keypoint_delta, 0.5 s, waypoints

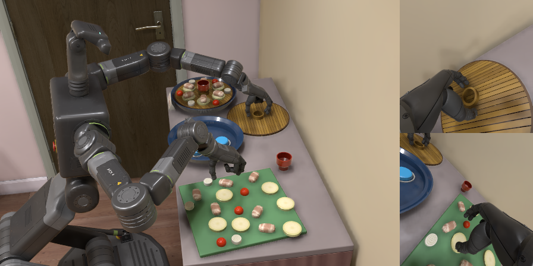R 35 975 1138, 0 100 0, 95 0 31, 64, tips 15 7 125, 24 86 126, 7 86 125, -10 41 66, -21 39 59. L 185 1033 1581, 0 100 0, -97 -1 -26, 62, tips 15 -8 124, 24 -85 125, 6 -85 125, -10 -40 66, -21 -39 60. Base. Camera 1063, -3 58 81, 100 5 0

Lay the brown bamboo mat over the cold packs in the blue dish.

R499500500496501499505501502t500499500i500500500m500500500r500500500l499500500 L500505500506501502495500499t500495500i500505500m500505500r500500499l500500500 B500500500
